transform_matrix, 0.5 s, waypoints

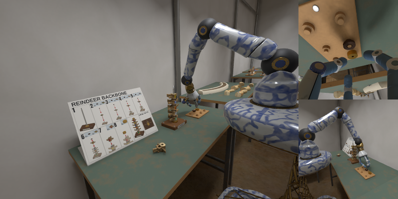R 524 -126 828, 6 -51 -86, 76 -53 37, 43, tips 0 -11 147, 36 21 146, -31 18 146. Base. Camera -63 756 1168, 78 -58 -26, -61 -79 -8
matrix: 0.643 0.764 0.060 0.524 0.676 -0.528 -0.514 -0.126 -0.360 0.371 -0.856 0.828; gripper: 0.043; thumb: 0.000 -0.011 0.147; index: 0.036 0.021 0.146; middle: -0.031 0.018 0.146
base: 0.000 0.000 0.000

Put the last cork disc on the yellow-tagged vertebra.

matrix: 0.642 0.764 0.060 0.520 0.676 -0.528 -0.514 -0.126 -0.361 0.370 -0.856 0.793; index: 0.036 0.021 0.147
